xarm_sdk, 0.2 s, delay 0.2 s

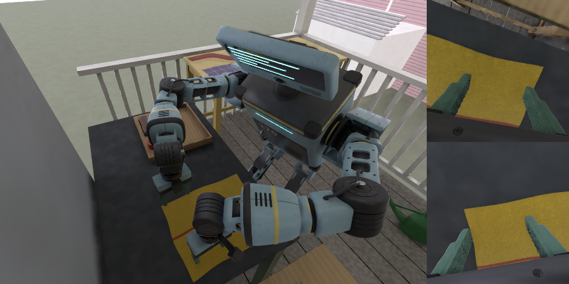R 588 -71 56, 0 1 -100, -99 15 0, 75. L 620 142 56, 1 0 -100, 99 -16 1, 75. Base. Camera 780 326 706, -50 -54 -68, -75 67 1
right.set_servo_cartesian([588.1, -71.2, 55.5, -180.0, 0.4, -98.7])
right.set_gripper_position(583)
left.set_servo_cartesian([620.0, 142.4, 55.7, 179.6, -0.2, 80.9])
left.set_gripper_position(580)
base.move(0.0, 0.0, 0.0)

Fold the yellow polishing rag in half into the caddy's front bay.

right.set_servo_cartesian([509.7, -52.8, 56.5, -180.0, 0.3, -102.5])
left.set_servo_cartesian([555.3, 160.5, 56.8, 179.6, 0.0, 77.1])
base.move(-0.1, 0.0, 0.0)
